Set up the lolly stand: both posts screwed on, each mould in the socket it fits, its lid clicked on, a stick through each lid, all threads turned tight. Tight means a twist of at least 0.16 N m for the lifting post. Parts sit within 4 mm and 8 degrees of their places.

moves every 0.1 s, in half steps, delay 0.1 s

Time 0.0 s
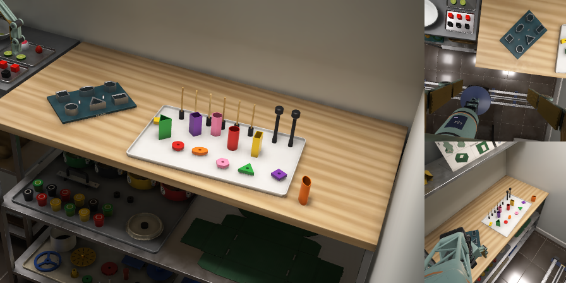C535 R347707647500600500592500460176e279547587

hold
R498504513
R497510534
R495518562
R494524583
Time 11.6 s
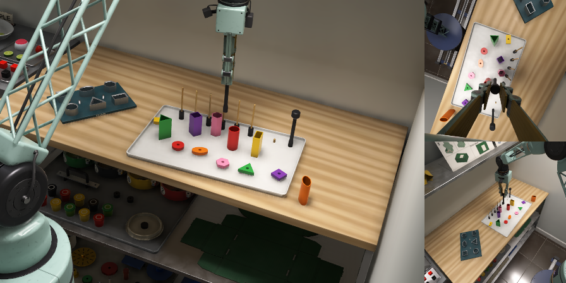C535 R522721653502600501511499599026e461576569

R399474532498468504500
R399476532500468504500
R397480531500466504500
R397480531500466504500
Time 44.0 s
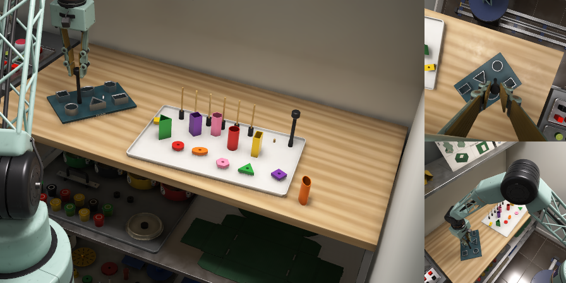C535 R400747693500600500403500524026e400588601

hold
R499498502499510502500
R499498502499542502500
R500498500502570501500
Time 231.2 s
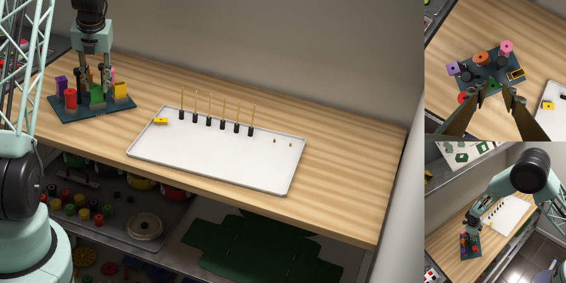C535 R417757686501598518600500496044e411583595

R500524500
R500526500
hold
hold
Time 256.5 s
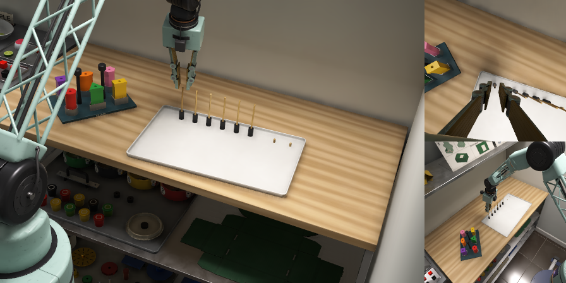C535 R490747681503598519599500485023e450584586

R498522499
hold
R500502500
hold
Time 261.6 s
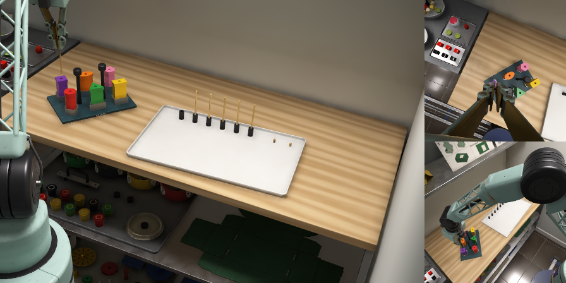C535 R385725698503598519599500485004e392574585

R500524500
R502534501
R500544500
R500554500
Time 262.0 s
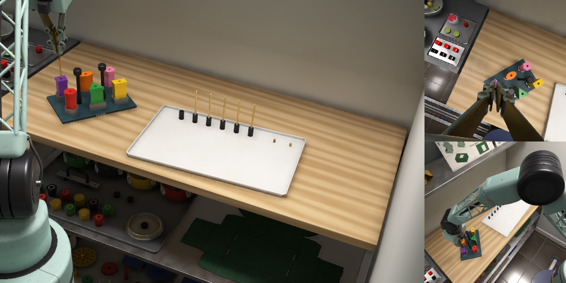C535 R384731698503598519599500485004e391576588

R501560498
R500560500
R500556500
R501542498
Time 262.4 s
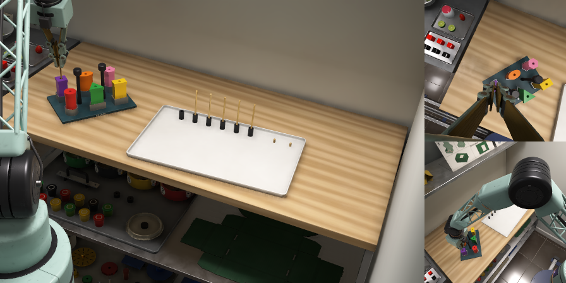C535 R384743698503598519599500485004e391582594

R500530500
R500514500
R500504500
hold
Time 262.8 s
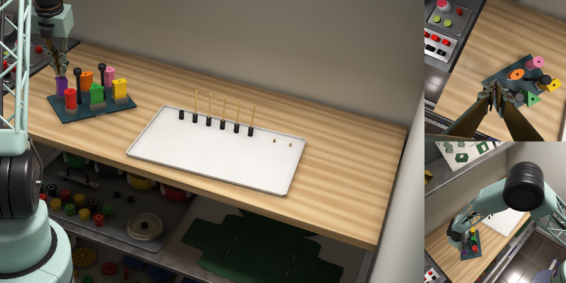C535 R384750698503598520599500485004e390585597

hold
R500500500500500500516
hold
hold
hold
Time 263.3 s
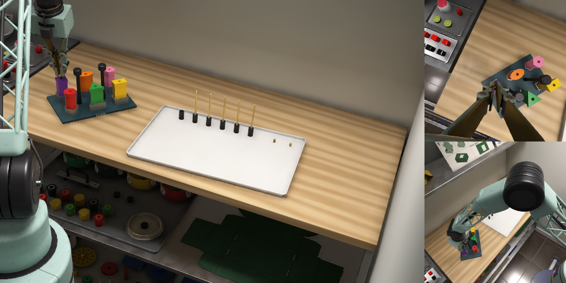C535 R384750698503598520599500485012e391585597

hold
hold
hold
hold
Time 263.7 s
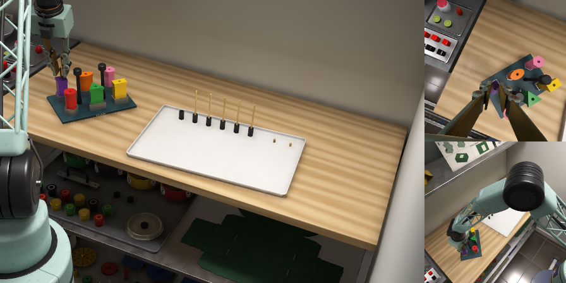C535 R384750698503598520599500485022e391585597

R500474500
R502444501
R510414498
R525408494498502499500
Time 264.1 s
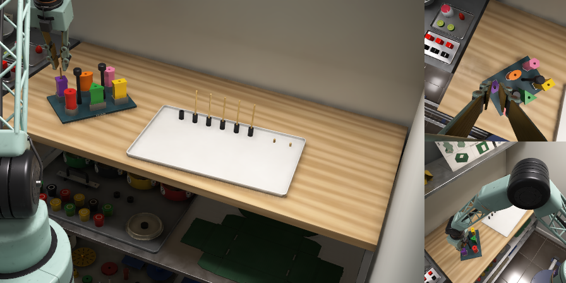C535 R385742698503598520599500485022e391582594

R553418490498504499500
R579436486498506499500
R597460486498506499500
R603472482500506500500
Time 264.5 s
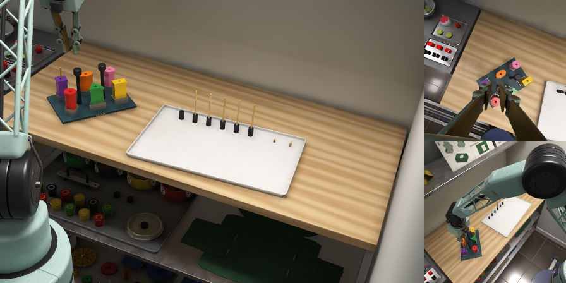C535 R398726695504598520598500482022e397573585

R606482481500508500500
R609488480498508499500
R609492480499508497500
R607494479499508497500
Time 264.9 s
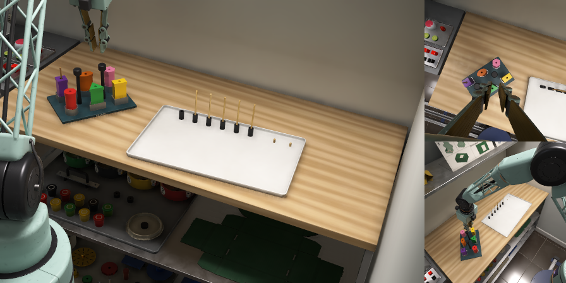C535 R421722691503598520597501477022e409570580

R607496479499506497500
R609500480499506497500
R609502480499508497500
R607502479499508497500
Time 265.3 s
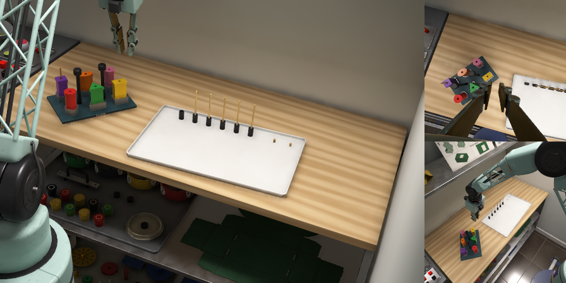C535 R445721687504598519596501472022e420569577

R607506479499508497500
R607510479499508497500
R607512479500508496500
R606514481500506496500
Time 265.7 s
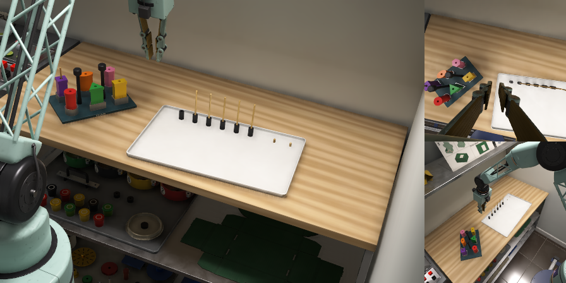C535 R468722683505598519594502467022e432570576

R604520480499506497500
R603528482499508497500
R592538483500508496500
R576544485500506496500
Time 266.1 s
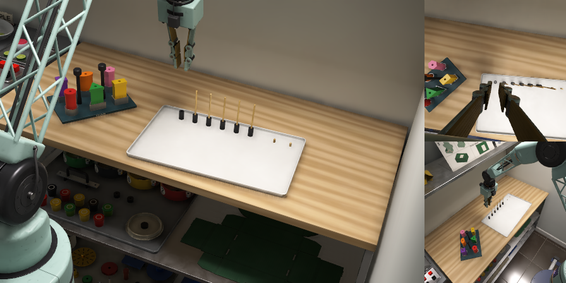C535 R491727679506598518593501463022e444574577

R552550489
R531548495502502496500
R514538498502502496500
R504526500
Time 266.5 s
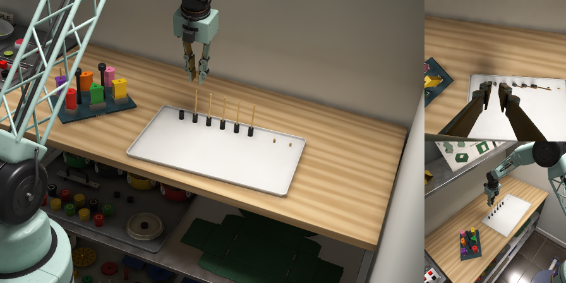C535 R501738677507598518592501461022e452580580

R500512500
hold
R498500499
hold
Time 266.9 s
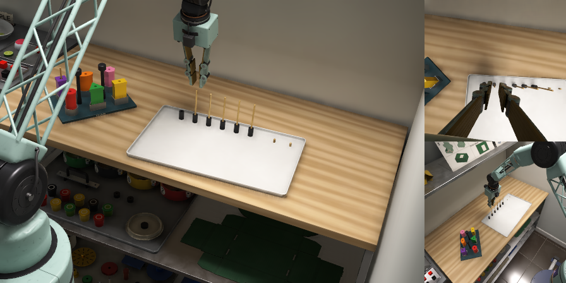C535 R502740677508598518592500460022e453581581

hold
hold
R500520500
R500540500
R499552502
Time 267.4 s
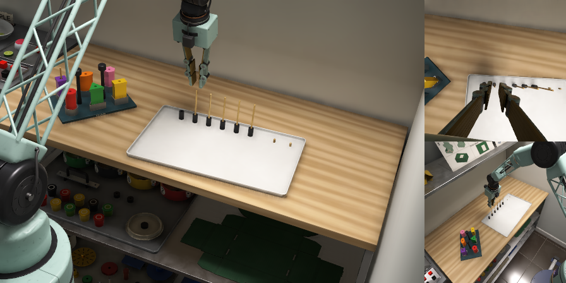C535 R502741676508598518592500460022e453582582

R500548500
R500536500
R500524500
hold
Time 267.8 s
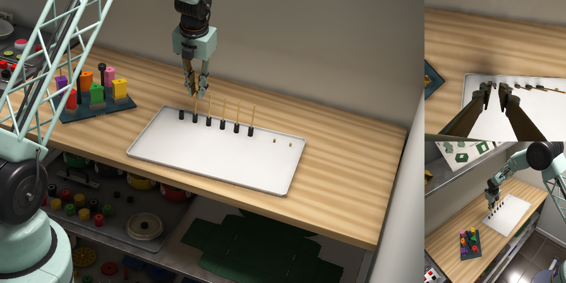C535 R502752677508598518592500460022e455586586

R500502500
hold
R500500500500500500478
hold
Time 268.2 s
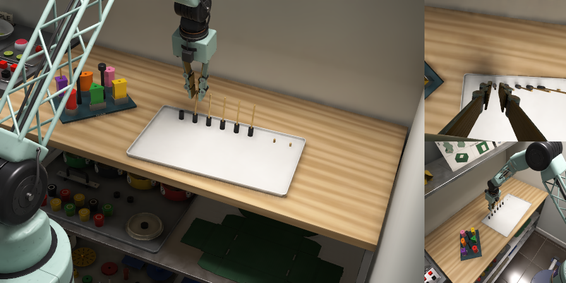C535 R502753677508598518592500460022e456587587

hold
hold
hold
hold
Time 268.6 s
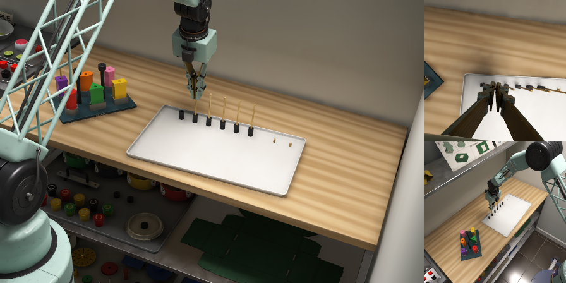C535 R502753677508598518592500460004e455587587

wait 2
R500474500
R500444500
R494414499
R487406505499496502500
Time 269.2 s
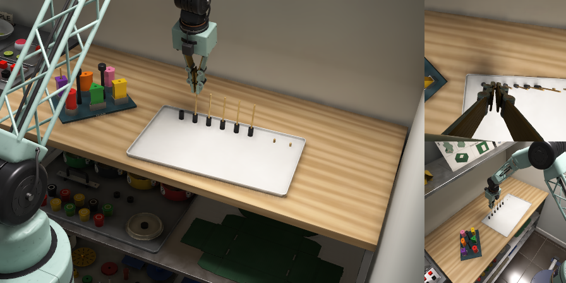C535 R501745676508598519592500460004e454584584

R467406509497494501500
R447418515498494499500
R425438523498494499500
R413450526499492502500
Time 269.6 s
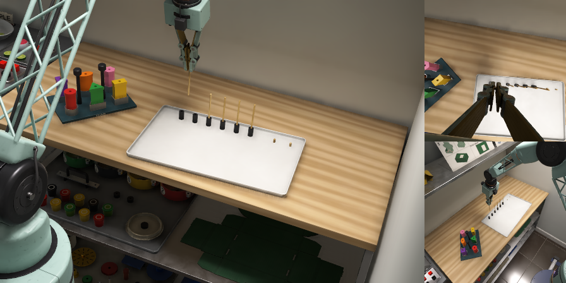C535 R493726679508598519593499464004e446575576

R406462527499492502500
R401468527499492502500
R399474528501492503500
R400476526501492503500
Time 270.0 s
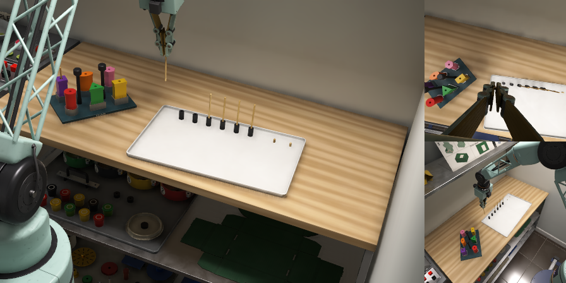C535 R472717684508598519595499469004e434570575

R401478529501492503500
R400480530500492504500
R401480533498494504500
R401480533501494503500
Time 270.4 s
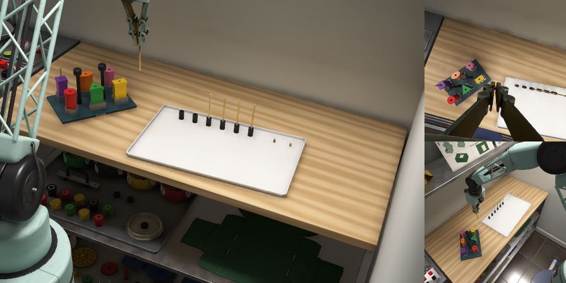C535 R450712690506598519597499474004e423568576

R402484536501492503500
R402488536501492503500
R403494537501492503500
R405502537501492503500
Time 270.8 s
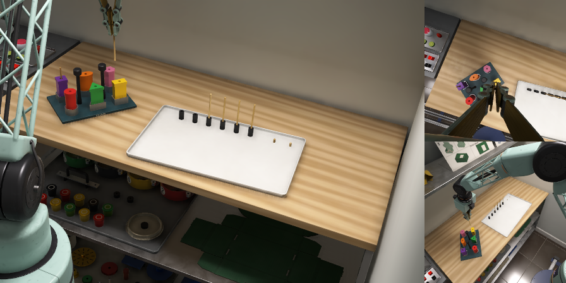C535 R428709698505598519598499479004e413569578

R415516535501492503500
R428528535501494503500
R448540526503496504500
R462546520503496504500
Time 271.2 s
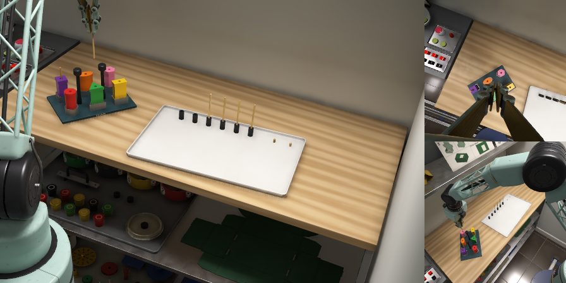C535 R409714706504598518599499484004e404575587

R479544512
R488540507502498501500
R496528503
R500518500
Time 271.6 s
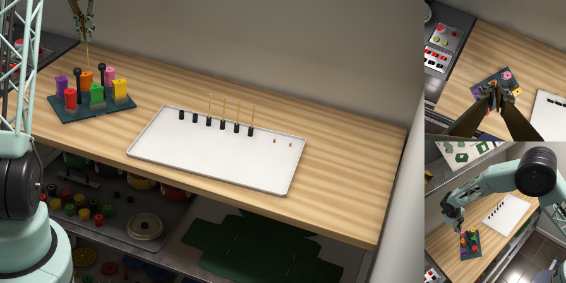C535 R406722708503598519599500485004e403578590

R500510500
hold
hold
hold
R496504500
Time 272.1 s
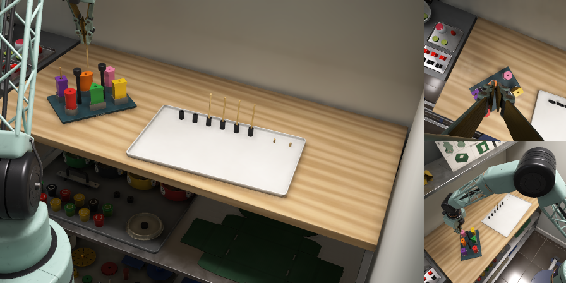C535 R406724708503598520599500485004e402579591

R489506499
R488512501
R491514500
R496520500
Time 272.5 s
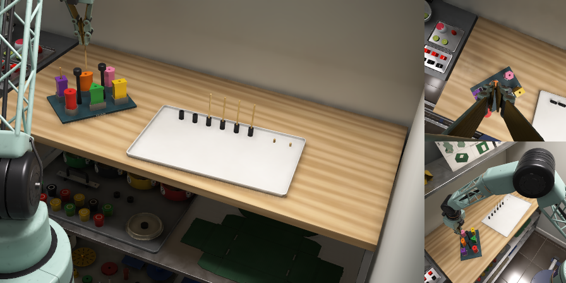C535 R404725708503598520599500485004e401579592

R500524500
R502534501
R500542500
R500552500
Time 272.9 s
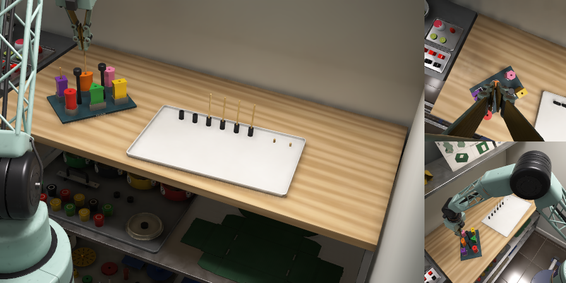C535 R404731708503598519599500485004e401581594

R500560500
R500562500
R500554500
R500542500
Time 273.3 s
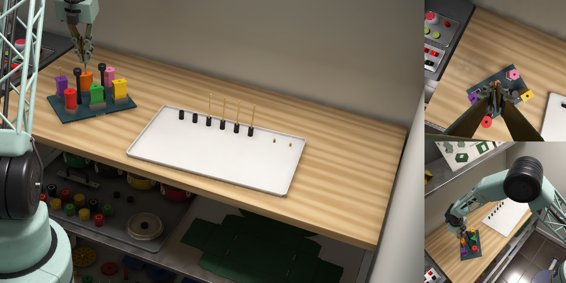C535 R404743708503598519599500485004e401587600

R501530498
R501516498
hold
hold
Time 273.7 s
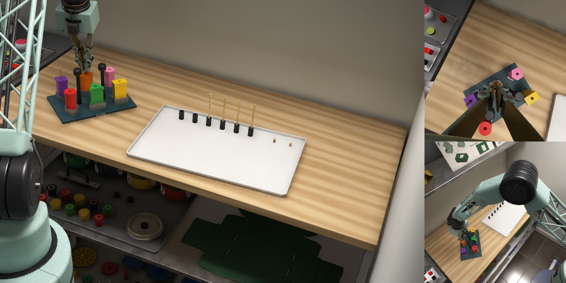C535 R404750708503598520599500485004e401589603

R500502500500500500516
hold
hold
hold
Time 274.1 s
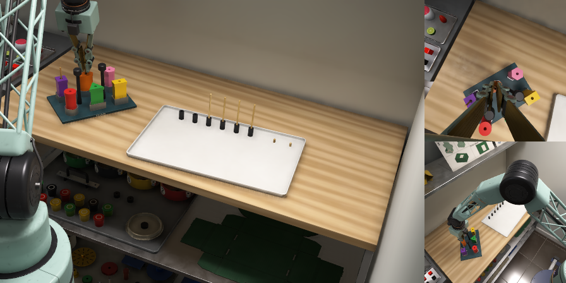C535 R404750708503598520599500485015e401589603

hold
hold
R500472500
R503440499
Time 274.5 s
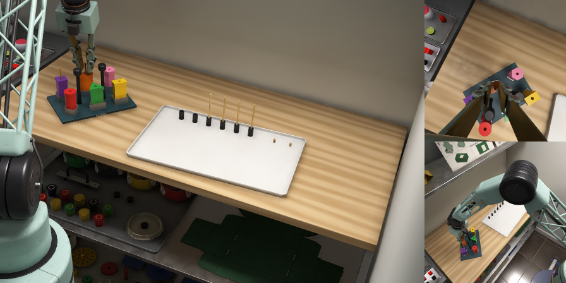C535 R404750708503598520599500485022e401590603

R516414494
R534410489499502502500
R563424479497506501500
R586444472498508499500
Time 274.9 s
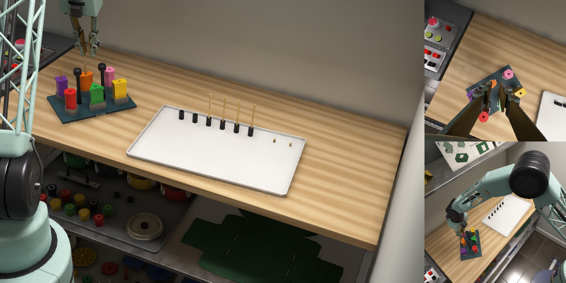C535 R409732706503598520599500484022e403582595

R600468470498508499500
R606480466498506499500
R608488467498506499500
R608494467498508499500
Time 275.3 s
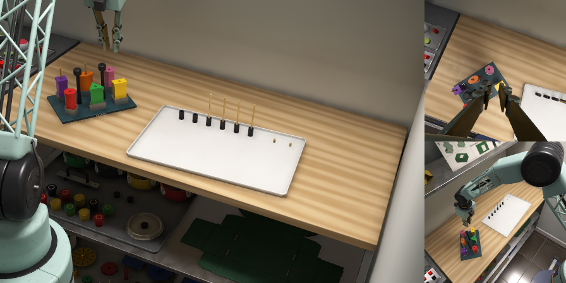C535 R431725699504598520598500479022e414576587

R606502466498508499500
R606504466499508497500
R606506466499508497500
R606506466499508497500
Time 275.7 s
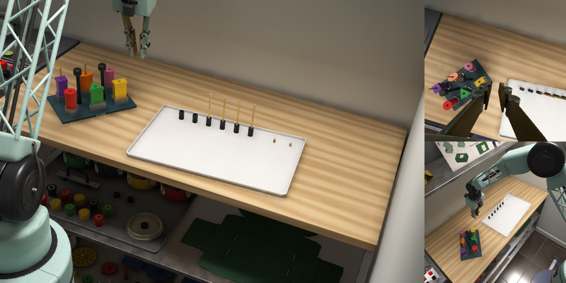C535 R457725691504598519596501473022e428574582

R607506464499508497500
R607506464499508497500
R606506466499508497500
R605508465499508497500
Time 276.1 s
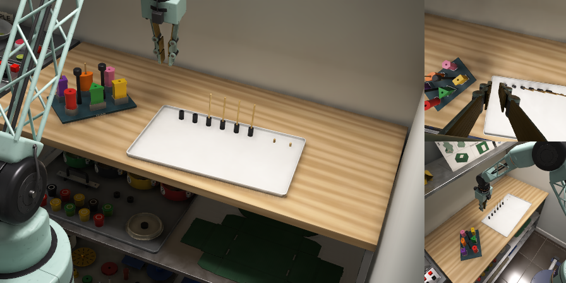C535 R478727685505598519595501468022e437574580

R605510463499508497500
R605512463499508497500
R598522466499508497500
R585532469500506496500
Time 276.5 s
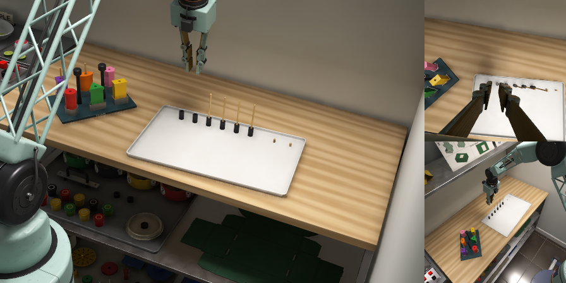C535 R501729677506598519593502463022e449576577

R561540478500504496500
R537544486
R518538495499502497500
R505526498
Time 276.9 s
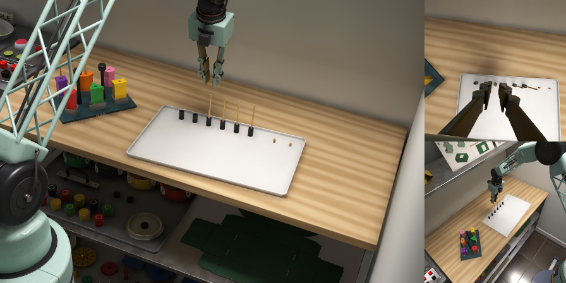C535 R513738673507598518592501461022e458581578

R498512499
R498506499
hold
hold
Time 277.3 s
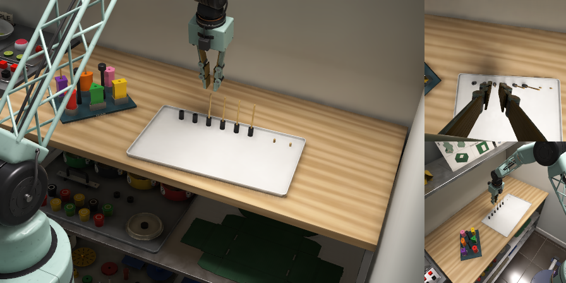C535 R513740672507598518592500460022e459582579

R499520502
R500540500
R502552501
R502548501
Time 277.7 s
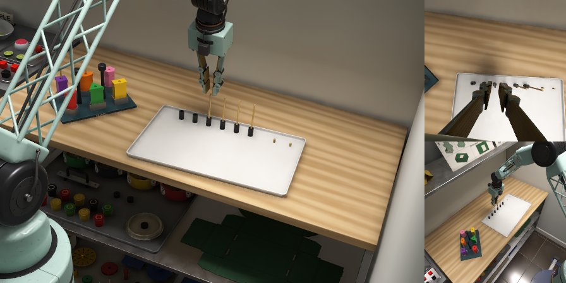C535 R513746672507598518592500461022e460584581

R500536500
R500524500
hold
R500502500
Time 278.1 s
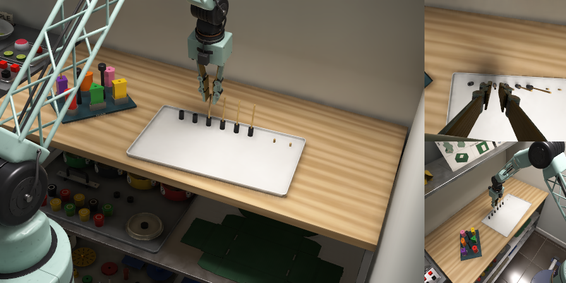C535 R513753672508598518592500461022e462588584

hold
R500500500500500500478
hold
hold
hold
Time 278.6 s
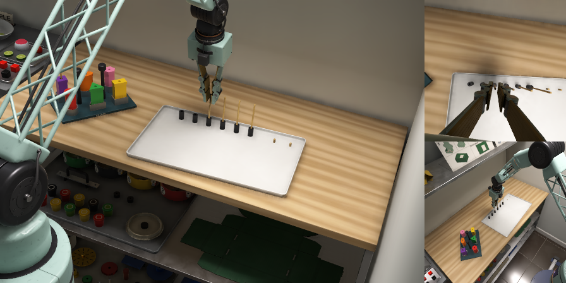C535 R513753672508598518592500461009e462588584

hold
hold
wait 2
R500474500
R497444501
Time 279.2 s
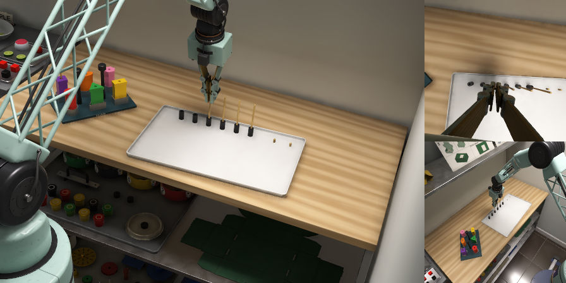C535 R513753672508598518592500461004e462588584

R494414499
R488406501500498500500
R466408502500494500500
R441418503497494501500
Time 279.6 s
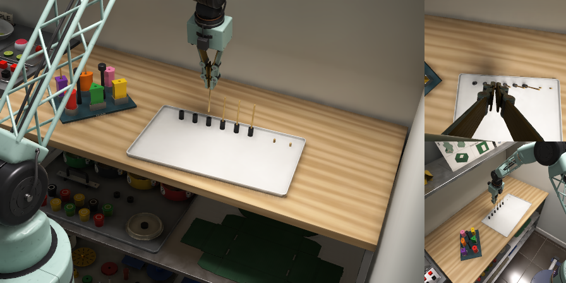C535 R512737673508598519592500461004e458580578

R420438505497494501500
R407456505497494501500
R399470504499494502500
R396476505499492502500
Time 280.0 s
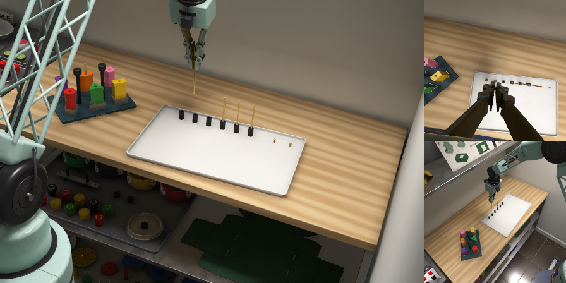C535 R496722673508598519594499465004e446571571

R396480505498492504500
R395484506498494504500
R395486506498494504500
R394486506500492504500
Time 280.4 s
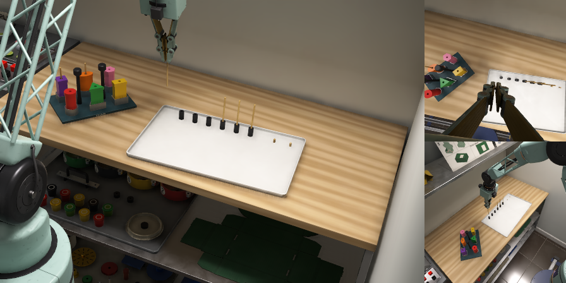C535 R473718674507598519595499470004e433566568

R394486506500492504500
R396488505499494502500
R395488506499494502500
R394490506498492504500
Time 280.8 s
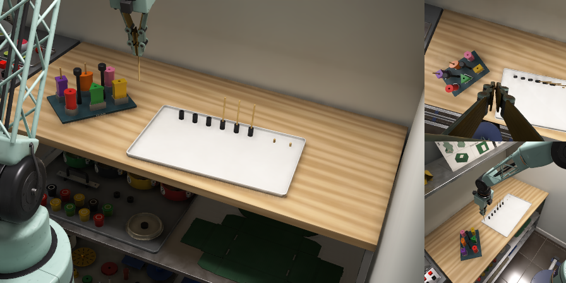C535 R450714675507598519597499474004e422562566

R395490504500492504500
R395494504500494504500
R395496504500494504500
R398500505499492502500
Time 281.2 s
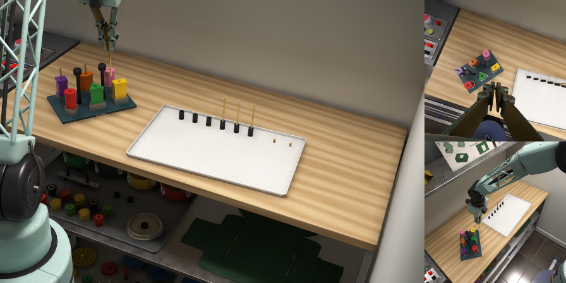C535 R427712676506598520598499479004e411560564

R408510503499492502500
R417518503500494504500
R433528502500496504500
R449534500500496504500
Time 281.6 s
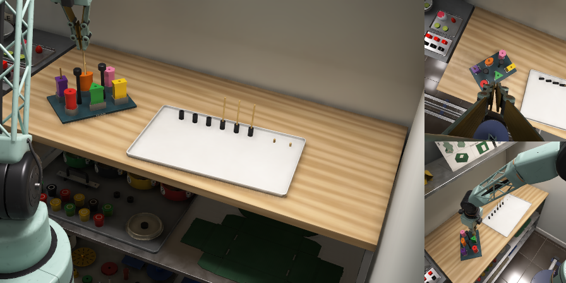C535 R407714676505598520599498484004e402560565

R468538503
R481536502
R491526500
R496518498
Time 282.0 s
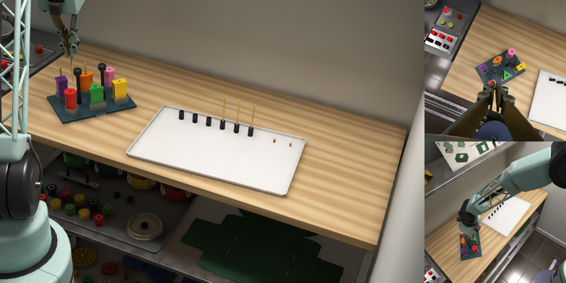C535 R399721677503598519599500485004e399563570

R500510500
hold
R501500498
hold
